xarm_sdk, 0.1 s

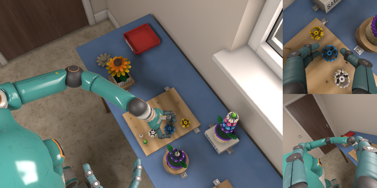R 311 -222 1218, 35 93 -7, 83 -35 -43, 126, tips 0 -75 146, 12 74 147, -12 74 147. L 612 -100 821, 45 -36 -82, -75 -65 -12, 54, tips 0 36 146, 12 -35 146, -12 -35 147. Base. Camera 304 -453 2014, 22 42 -88, 83 -55 -5
right.set_servo_cartesian([311.2, -222.2, 1217.9, -98.9, -64.0, -12.8])
right.set_gripper_position(850)
right.move_thumb(0.0, -74.9, 145.6)
right.move_index(11.5, 73.6, 146.7)
right.move_middle(-11.5, 73.6, 146.7)
left.set_servo_cartesian([612.3, -100.5, 820.9, -171.6, -34.2, -53.8])
left.set_gripper_position(365)
left.move_thumb(0.0, 36.2, 145.6)
left.move_index(11.5, -35.0, 146.5)
left.move_middle(-11.5, -34.9, 146.6)
base.move(0.0, 0.0, 0.0)

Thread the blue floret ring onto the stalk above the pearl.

left.set_servo_cartesian([611.4, -100.0, 808.9, -171.6, -34.2, -53.8])
left.set_gripper_position(368)
left.move_thumb(0.0, 36.5, 145.6)
left.move_index(11.5, -35.2, 146.4)
left.move_middle(-11.5, -35.5, 146.5)
base.move(0.2, 0.2, 0.0)
